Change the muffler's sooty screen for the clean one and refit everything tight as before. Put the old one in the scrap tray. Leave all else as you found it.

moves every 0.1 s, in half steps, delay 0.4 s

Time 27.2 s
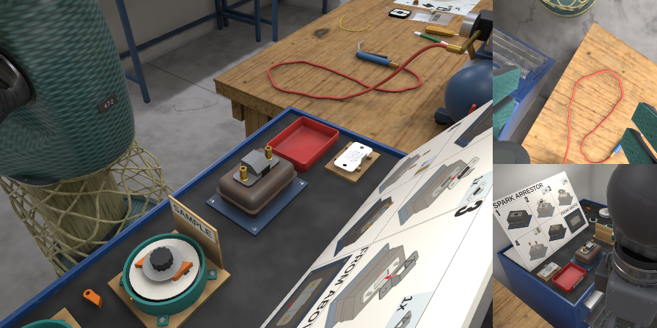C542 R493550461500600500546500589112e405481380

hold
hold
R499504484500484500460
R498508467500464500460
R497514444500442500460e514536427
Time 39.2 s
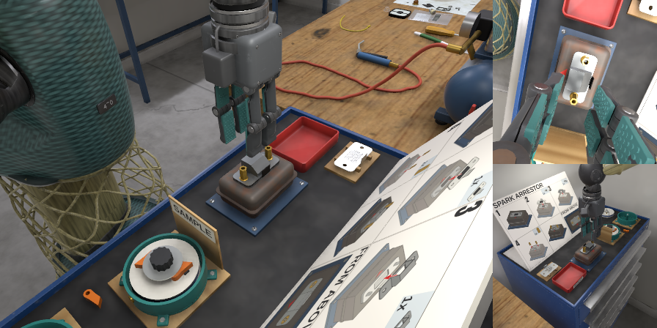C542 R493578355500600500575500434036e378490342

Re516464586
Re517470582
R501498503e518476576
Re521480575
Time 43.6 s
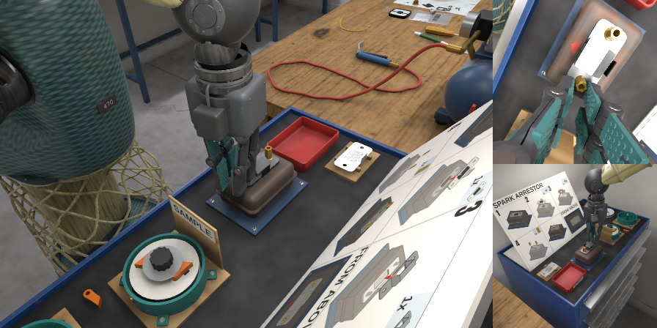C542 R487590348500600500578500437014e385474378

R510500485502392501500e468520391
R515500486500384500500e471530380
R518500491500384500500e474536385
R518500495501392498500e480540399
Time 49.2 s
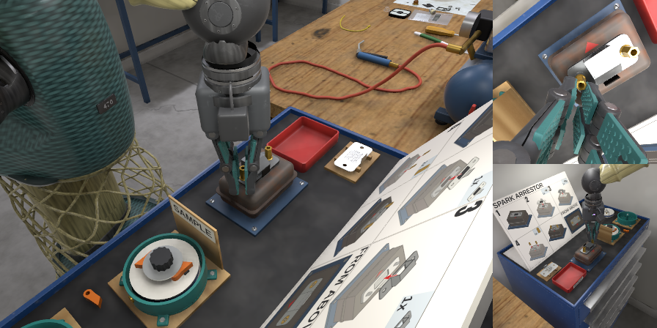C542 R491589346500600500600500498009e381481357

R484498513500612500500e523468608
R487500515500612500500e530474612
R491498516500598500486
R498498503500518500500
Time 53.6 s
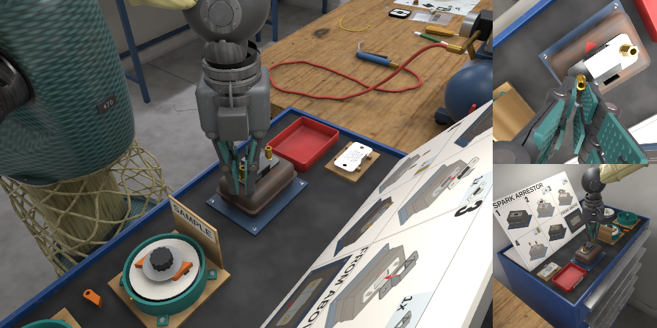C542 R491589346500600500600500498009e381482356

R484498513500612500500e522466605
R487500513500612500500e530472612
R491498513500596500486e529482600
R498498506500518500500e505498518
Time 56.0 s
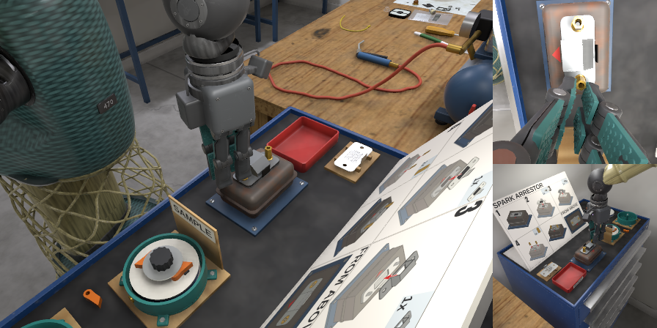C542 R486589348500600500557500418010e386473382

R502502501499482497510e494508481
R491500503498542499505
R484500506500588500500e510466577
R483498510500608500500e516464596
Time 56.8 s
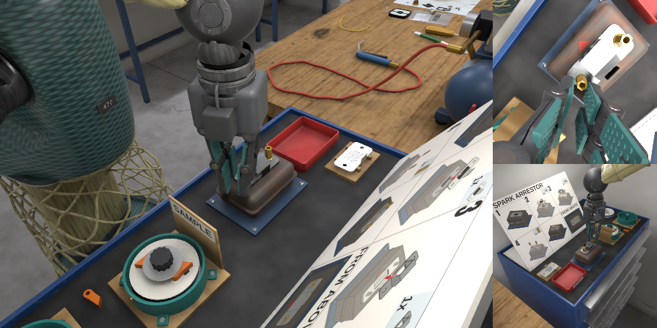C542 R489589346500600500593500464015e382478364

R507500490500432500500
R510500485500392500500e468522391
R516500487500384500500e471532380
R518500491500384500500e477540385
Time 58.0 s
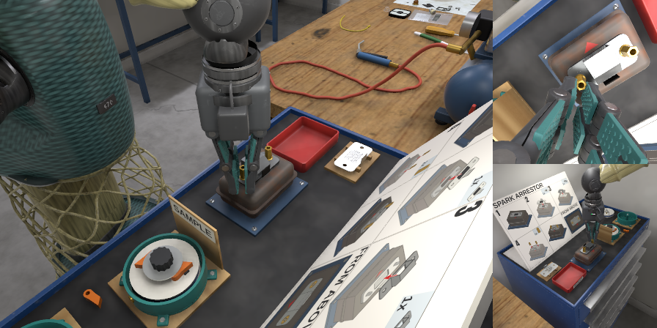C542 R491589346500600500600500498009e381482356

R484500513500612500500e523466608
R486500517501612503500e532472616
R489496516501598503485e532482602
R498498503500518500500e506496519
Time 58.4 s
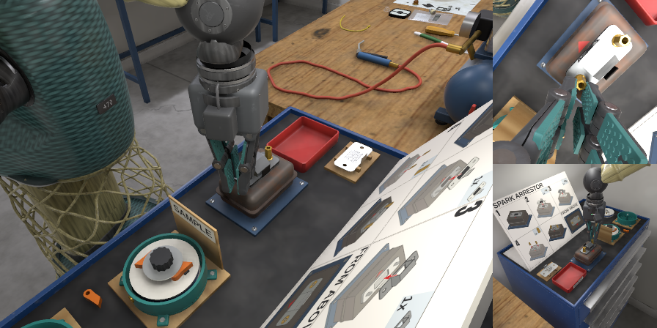C542 R489589346501600500594500465009e382478364

R504500491500434500500
R510500485500392500500e470524392
R515500486500384500500e471534380
R518500491500384500500e477540385
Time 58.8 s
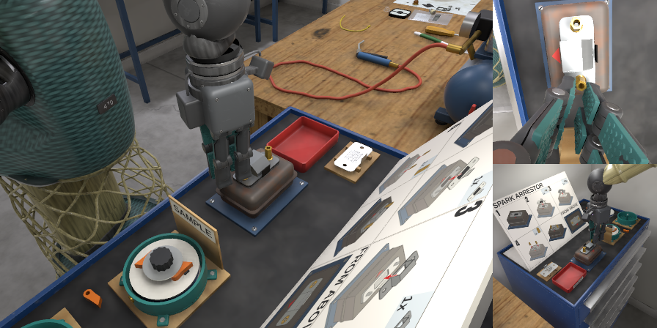C542 R486589350500600500537500407011e387473386

R518500495500392500500e483540398
R511500498501432498500
R501500498501482498510
R490500500501542498504
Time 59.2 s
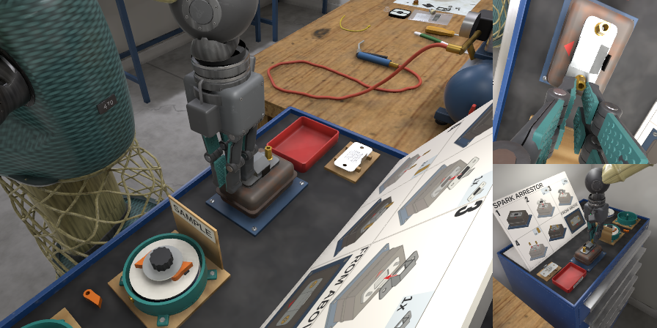C542 R488589347500600500586500449010e383477369

R482500505501588498500e507466575
R485498511498608499500e515462598
R485498514500612500500e524466606
R487498515500612500500e530472612
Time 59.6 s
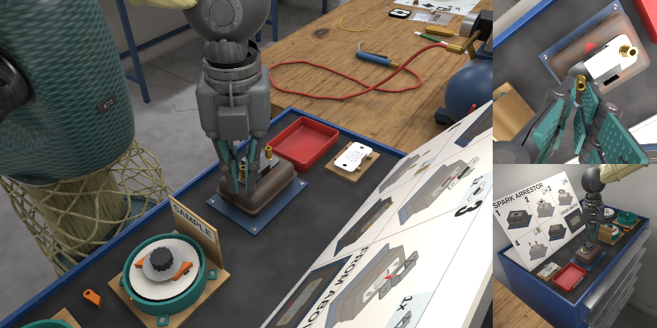C542 R490589346500600500600500491017e381480359

R490498515500596500485e529482600
R498500503500518500500e506498519
R506500492500434500500
R510500485500392500500e469524389
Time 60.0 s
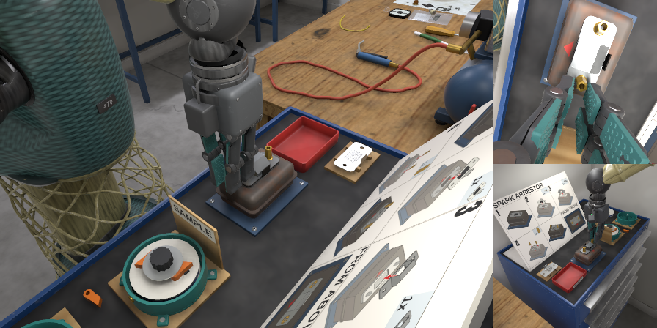C542 R487589348500600500571500429014e384474375

R516500487500384500500e472534381
R518500491500384500500e479540386
R518500495500394500500e484542399
R513500499501432498500
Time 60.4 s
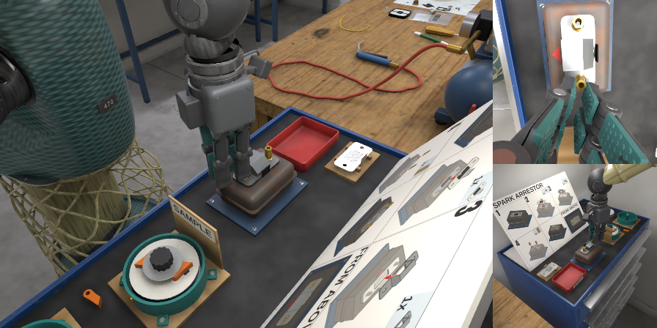C542 R486589348500600500557499418010e386473381

R503500502501482498510
R491500503501542498504
R482500505500588500500e507466575
R483498510500608500500e515462598
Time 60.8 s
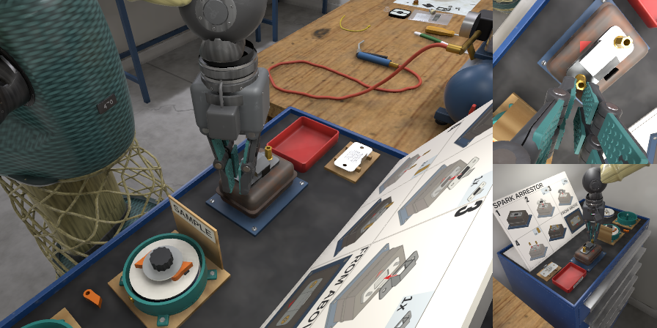C542 R490589346499600499599501487010e381481358

R485498514500612500500e521466607
R487500515500612500500e528472611
R490498515500598500485e527480599
R498498503500518500500e506496519
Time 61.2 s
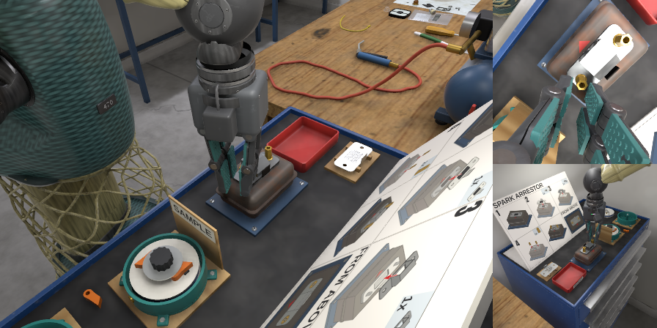C542 R489589346500600500594500465014e382478363

R506498492500434500500e479512432
R510498485500392500500e468524391
R516500487500384500500e473534384
R518500491500384500500e478540388
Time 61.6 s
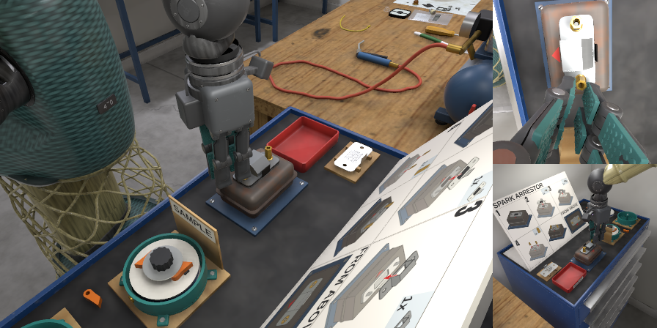C542 R486589349500600500539500408011e387472386

R518500495501392498500e483540401
R513500499501432498500e488528436
hold
R499500502
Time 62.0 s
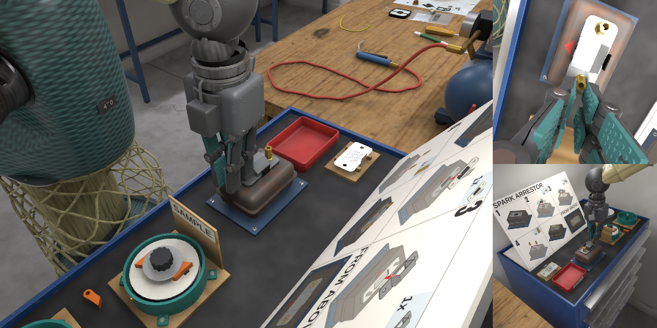C542 R488589347500600500586500449010e383477368

hold
R499500502500506500510
R491500503500546500504
R484498506500588500500e508466576
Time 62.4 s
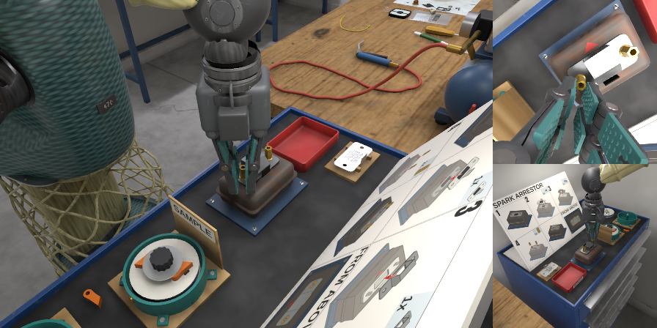C542 R491589346500600500600500498010e381482355

R482496512500608500500e515462595
R484498513500612500500e522466605
R485500514500612500500e528472611
R491498516500598500485e529480600
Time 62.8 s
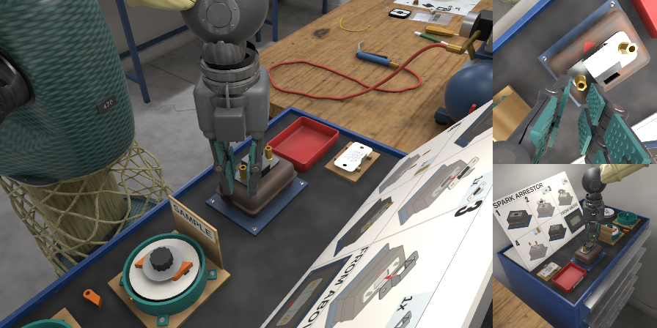C542 R489589346500600500597500474016e382478363

R499498504500518500500e506496519
R507500490500432500500
R510500485500392500500e468524391
R516500487500384500500e469534382
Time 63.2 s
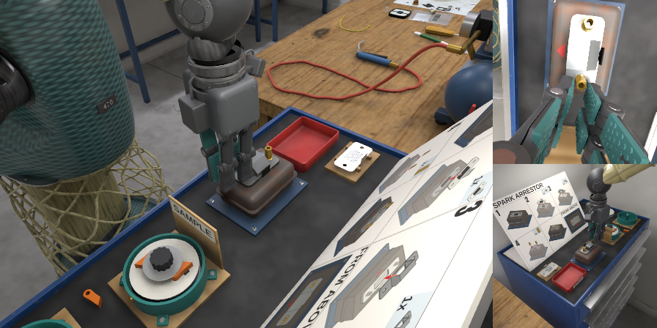C542 R486589349500600500554500416014e385473381

R518500491500384500500e476540386
R519500496501392498500e483542398
R513500499501432498500e488528436
R503500502501482498510
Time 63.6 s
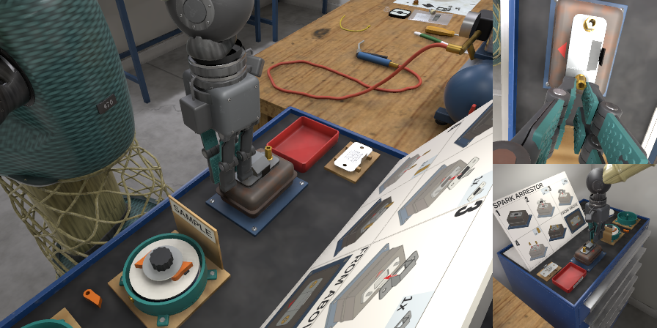C542 R487589348500600499573500432010e384475374

R491500503501540498504
R482500505501588498500e506466572
R483496510500608500500e515462595
R485498514500610500500e522466605
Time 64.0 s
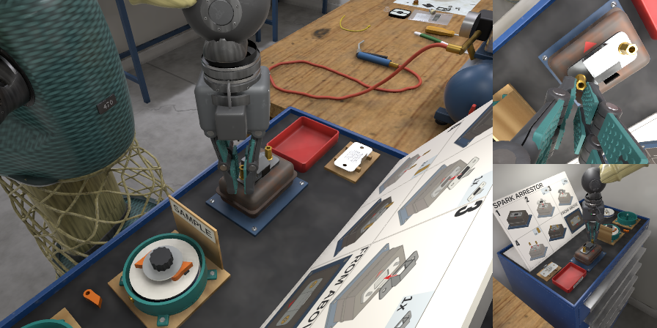C542 R491589346500600500600500496010e381482356

R487500515500612500500e528472611
R490498515500598500485e529480600
R498498503500518500500e506496519
R506498492500434500500
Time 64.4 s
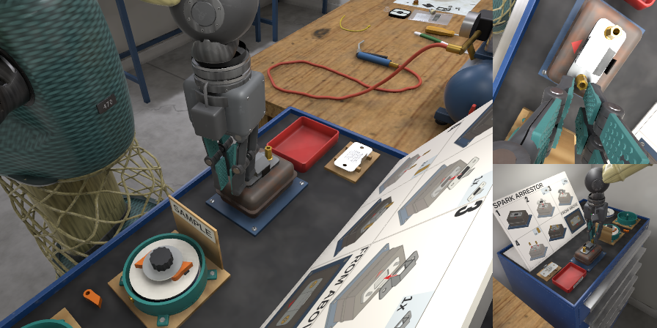C542 R488589347500600500584500446014e382476369

R512498486500392500500e470526392
R516500487500384500500e471534380
R518500491500384500500e477540385
R518500495501394498500e481542400
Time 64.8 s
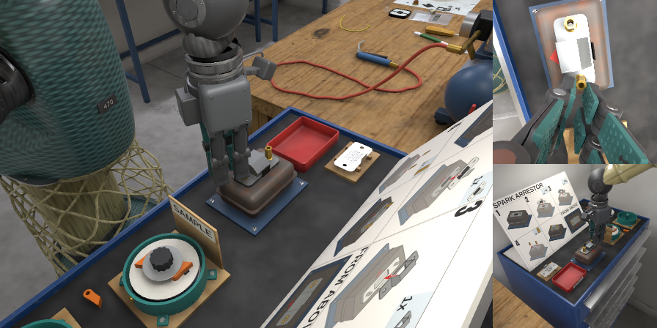C542 R486589349500600499542499409010e387473385

R512500501501432498500e487530438
R503500502501482498510
R491500503501542498504
R484500506501588498500e506466572
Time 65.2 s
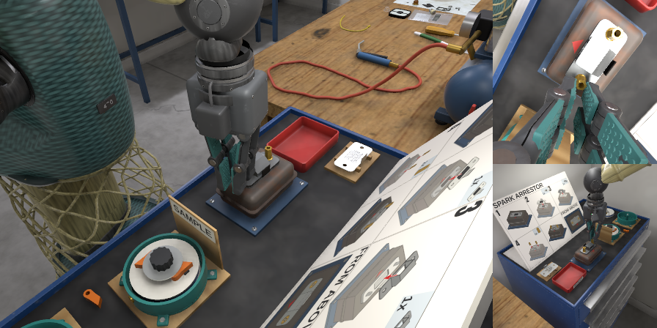C542 R489589346499600499595500469010e382479362

R483496510500608500500e515460595
R484498513500612500500e522464605
R487498515500614500500e530470612
R491498516500598500485e529480600
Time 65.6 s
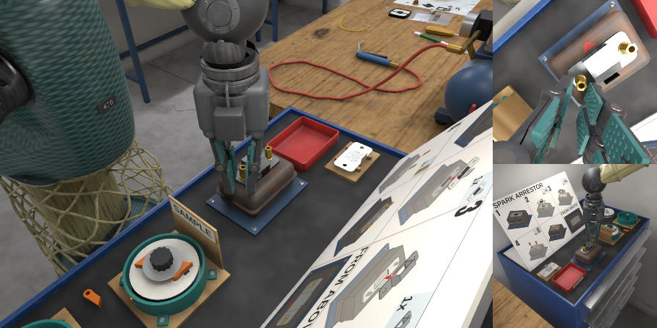C542 R489589346500600500597500475014e381479363

R498498503500518500500e506498519
R507500490500432500500
R510500485500392500500e471526390
R515500486500384500500e472534381
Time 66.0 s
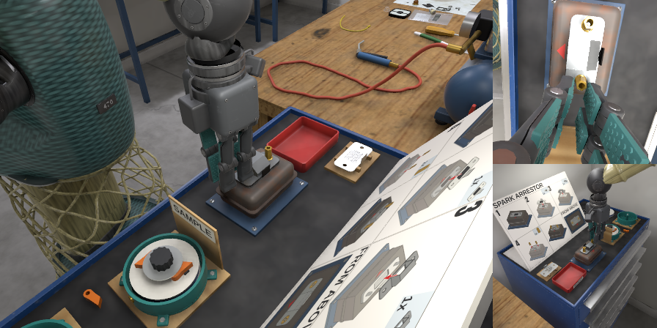C542 R486589349500600500546500411012e387472385

R518502491500384500500e478540388
R518502495500392500500e484542399
R513502499501432498500
R503502499
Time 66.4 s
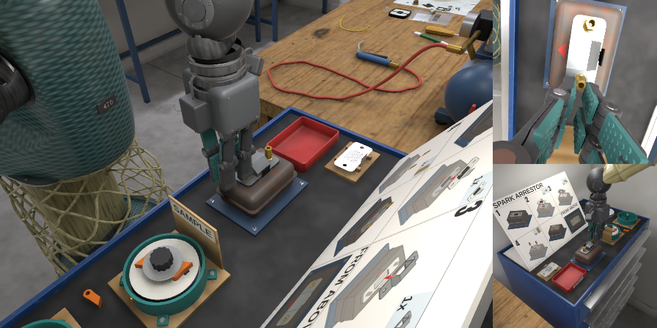C542 R487589348500600500574500432010e384475374

hold
R499502502
R499502502500506500510
R491502503500546500504
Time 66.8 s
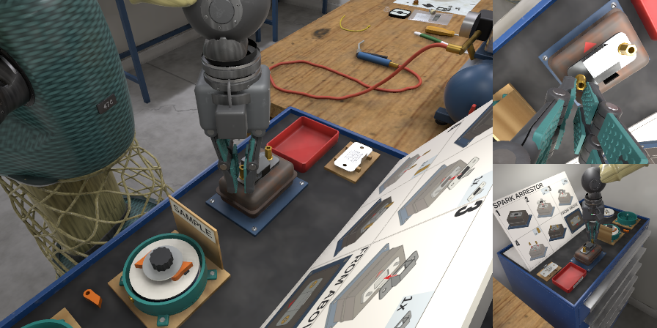C542 R491589346500600500600500497010e381482355

R484502506500588500500e510468574
R483496510500608500500e513464594
R484498513500612500500e522466605
R485500514500612500500e528470611
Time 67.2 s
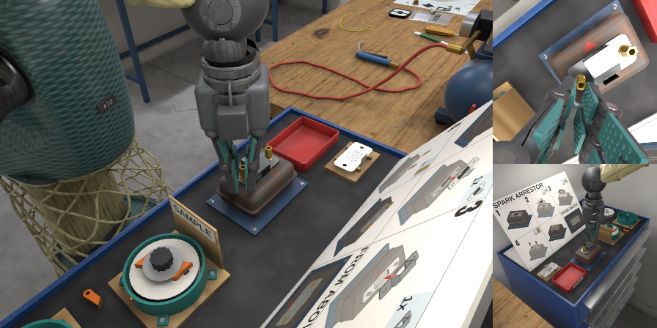C542 R491589346500600500600500496011e381482355

R491498516500596500485e529478600
R498498503500518500500e506496519
R506498492500434500500
R510498485500392500500e469526389
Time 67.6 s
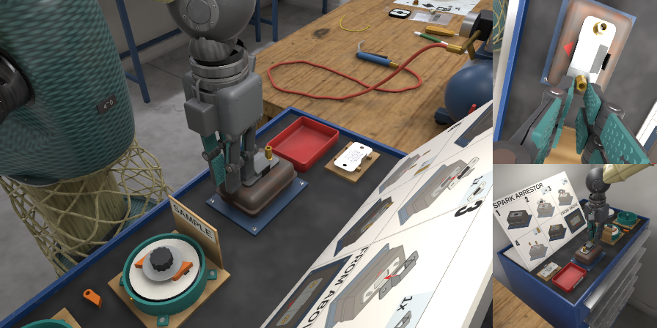C542 R487589348500600500571500429014e384475374

R516500487500384500500e472536381
R518500491500386500500e478542388
R518500495501392498500e484542399
R513500499501432498500e488528436
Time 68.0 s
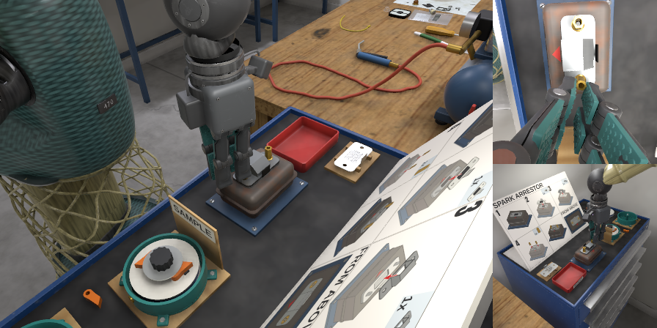C542 R486589348500600500558500418010e385473380

R503500502501484498510
R491500503501542498504
R482500505501588498500e505464574
R483496510500608500500e514460597
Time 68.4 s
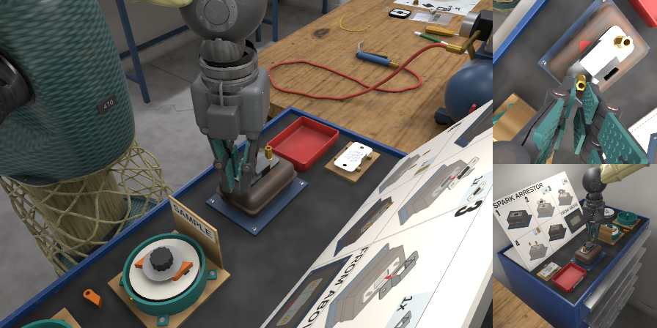C542 R490589346499600499599501488010e381481357

R485498514500612500500e522464605
R487500515500612500500e528470611
R490498515500598500486e529480600
R498498503500518500500e506498519
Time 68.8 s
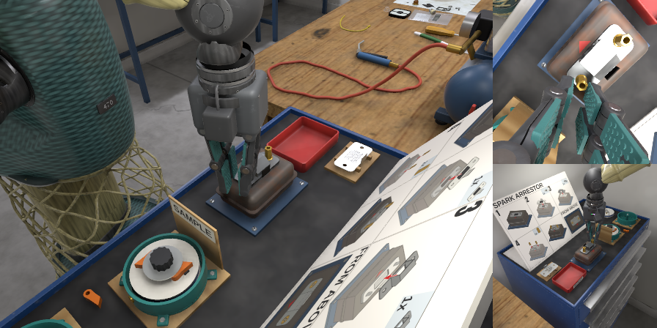C542 R489589346500600500594500465014e381479362

R507498490500432500500
R510498485500392500500e470526392
R513500487500386500500e471534383
R518500491500384500500e478540388
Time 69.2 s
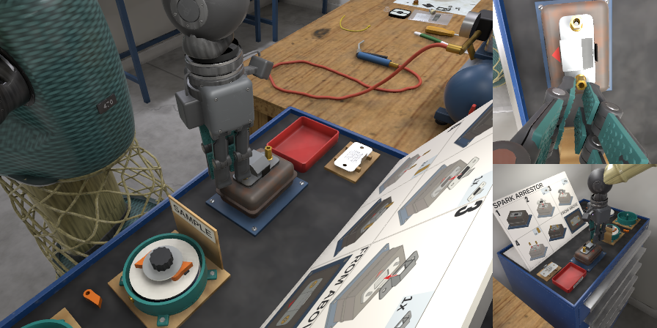C542 R486589349500600499537499407010e386473384

R518500495500392500500e484542399
R513500499501432498500
R503500499501482498510
R492500502501542498505
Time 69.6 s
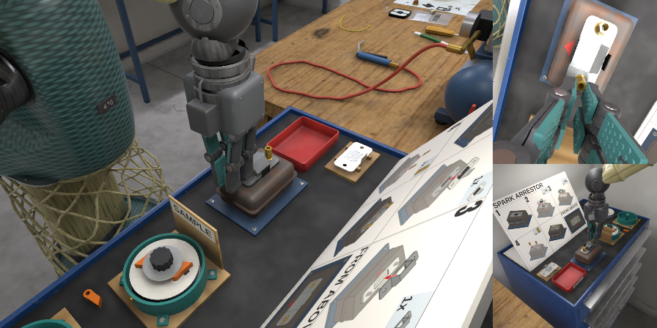C542 R488589347500600500586500449009e382477367

R484500506501588498500e505466574
R482496512498608499500e511460597
R483496515500612500500e521464607
R487498515500614500500e528470611
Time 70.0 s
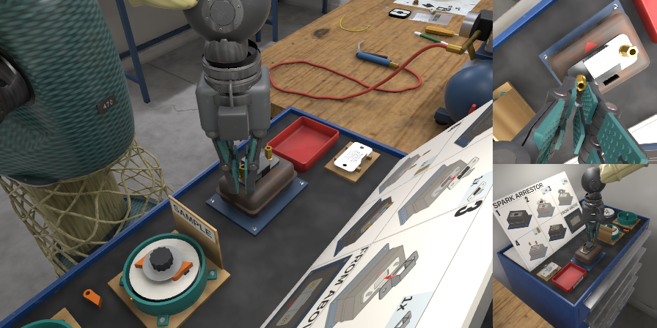C542 R491589346500600500600500496010e381483354

R491498513500596500486
R498500503500518500500
R507500490500432500500e482514432
R510500485500392500500e469526389
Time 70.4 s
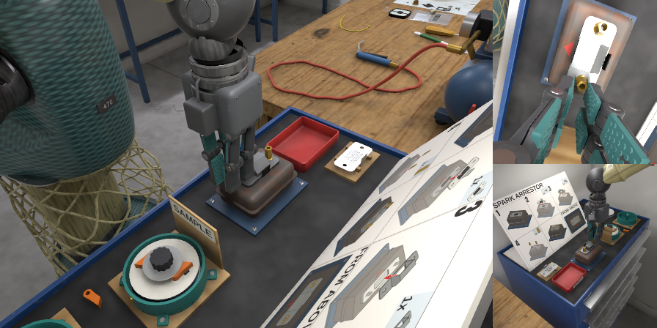C542 R487589348500600500571500429014e383475374

R515500486500384500500e473536384
R518500491500384500500e479542389
R518500495500392500500e486544401
R513500499501432498500
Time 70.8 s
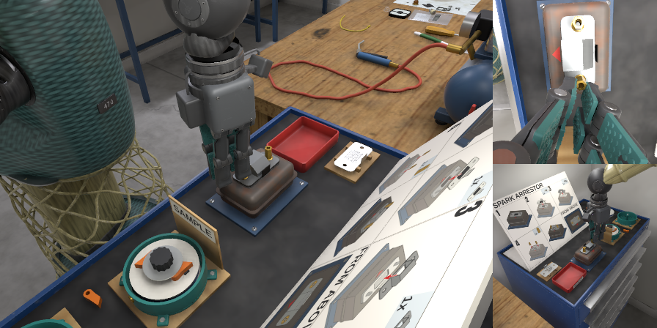C542 R486589348500600500558500418009e385474379

R503500499501474498500
hold
R499500502
R499500502500506500510
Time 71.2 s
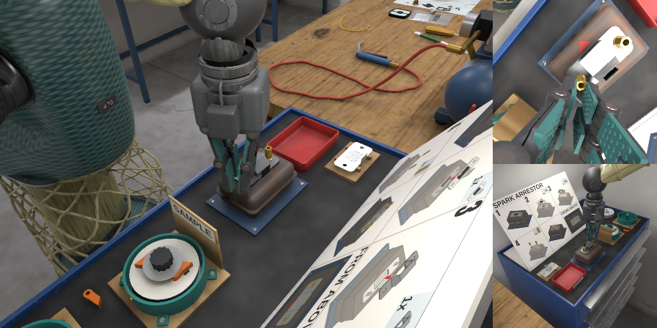C542 R490589346499600500600501493009e381483354

R491502503500546500505
R484502506500588500500e508466573
R483496510500608500500e513460594
R484496513500612500500e521464604
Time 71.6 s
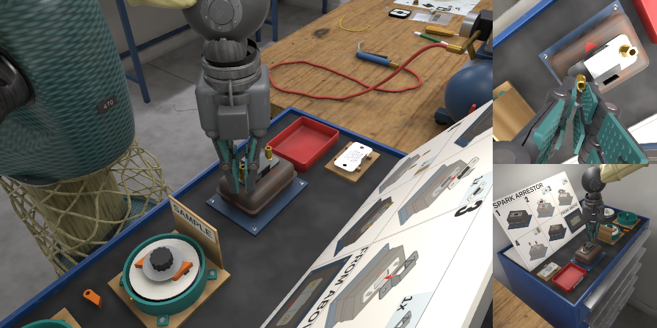C542 R491589346500600500600500498009e380483354

R485498514500612500500e526470610
R491500516500596500486e527478599
R498500503500518500500e506496519
R506500492500434500500
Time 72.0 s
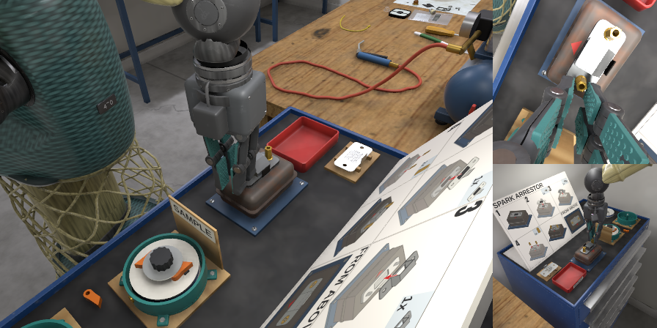C542 R488589347500600500584500446014e382477367

R510500485500392500500e471526390
R516500487500384500500e472536381
R518500491500384500500e480542387
R518500495500394500500e485544402
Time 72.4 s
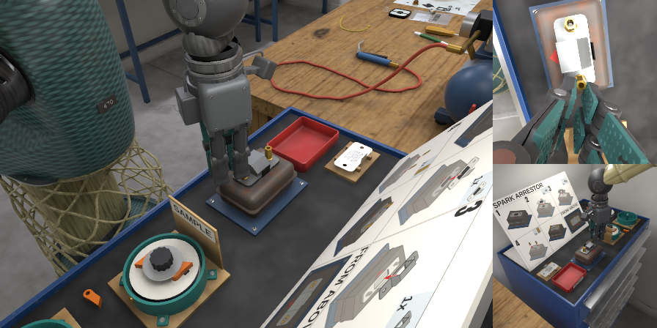C542 R486589349500600499542499409009e386473384

R512500501501432498500
R502500501501482498510
R491502503501542498505
R484500506501588498500e506466572
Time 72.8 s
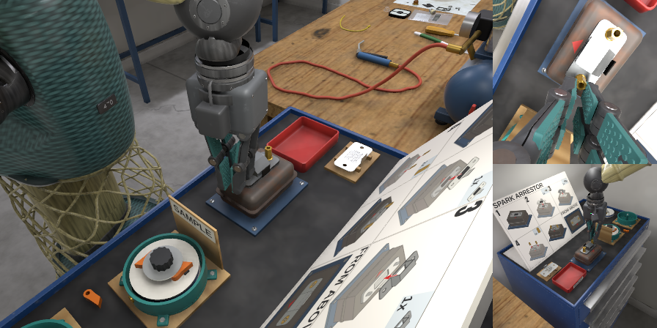C542 R489589346499600499595500469009e381479361

R483496510500608500500e513460594
R484498513500612500500e521464604
R487500515500612500500e528470611
R491498516500596500486e529478600
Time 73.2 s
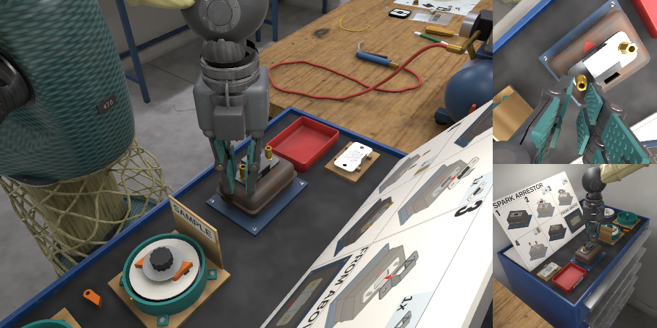C542 R490589346500600500599500484020e381481357

R498498503500518500500e505496518
R506500492500434500500
R510500485500392500500e470526392
R516500487500384500500e472536381
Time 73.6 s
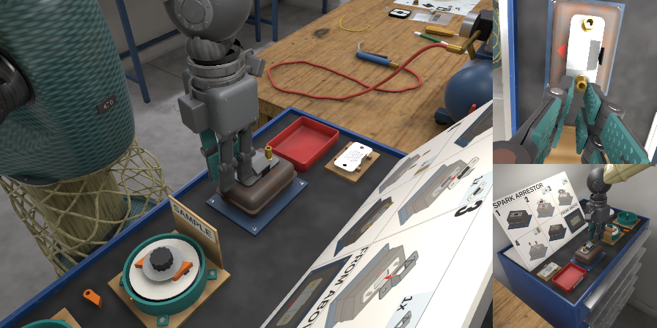C542 R486589349500600500546500411011e386473384

R518500491500384500500e479542386
R518500495501392498500e485544402
R512500501501434498500e489528439
R503500502499482497510
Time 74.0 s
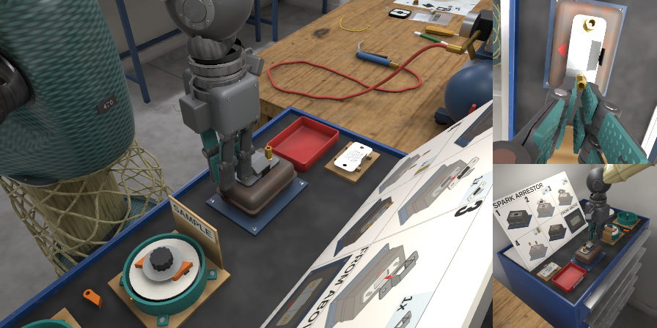C542 R487589348500600500574500432009e383475372

R491500503501542498505
R484498506500588500500e506466572
R483496510500608500500e515460595
R484498513500612500500e521464604
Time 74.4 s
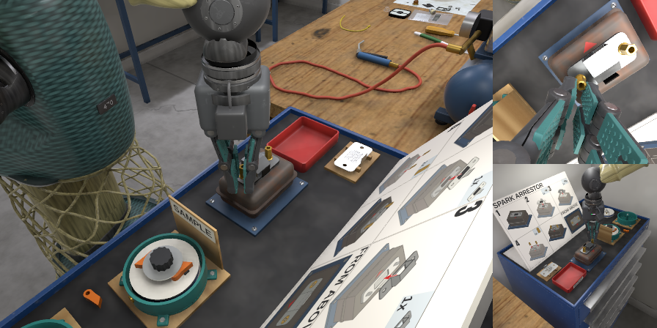C542 R491589346500600500600500496009e380483354

R487500515500614500500e527470613
R491498516500596500486e529478600
R498498503500518500500e505496518
R506498492500434500500
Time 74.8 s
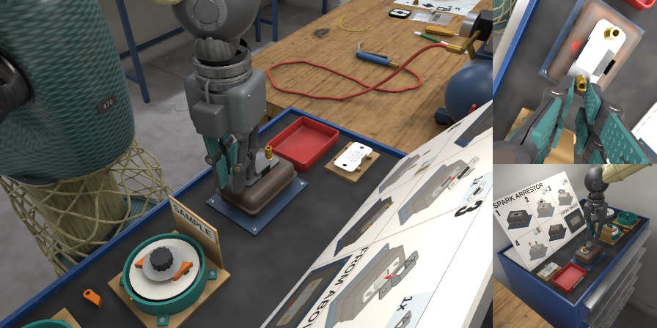C542 R488589347500600500584500446014e382477367

R510498485500392500500e470528392
R516500487500384500500e472536381
R518500491500384500500e478542388
R518500495501392498500e483542401
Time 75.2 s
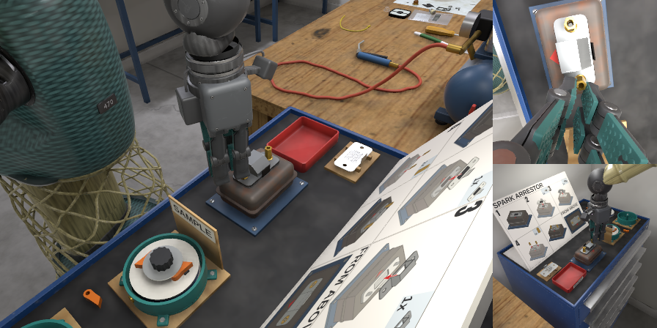C542 R486589349500600499549500413009e385474378

R513500499501432498500e489528439
hold
R500500500501496498500
hold
